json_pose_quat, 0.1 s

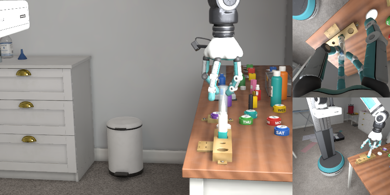R 699 183 163, 0 0 -100, 99 -17 0, 20, tips 0 -16 146, 89 -29 145, 12 16 146, -11 15 146, -90 -29 145. Base. Camera 478 -1100 433, 0 98 -22, 100 -1 -2
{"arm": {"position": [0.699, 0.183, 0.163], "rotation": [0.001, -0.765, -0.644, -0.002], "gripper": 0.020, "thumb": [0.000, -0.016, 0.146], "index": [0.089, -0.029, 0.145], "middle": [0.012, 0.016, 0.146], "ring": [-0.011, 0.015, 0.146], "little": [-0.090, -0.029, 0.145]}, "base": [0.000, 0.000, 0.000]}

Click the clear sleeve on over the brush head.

{"arm": {"position": [0.699, 0.183, 0.160], "gripper": 0.005, "thumb": [0.000, 0.005, 0.134], "index": [0.090, -0.030, 0.145], "middle": [-0.001, -0.001, 0.134], "ring": [0.003, -0.001, 0.133], "little": [-0.089, -0.029, 0.145]}}
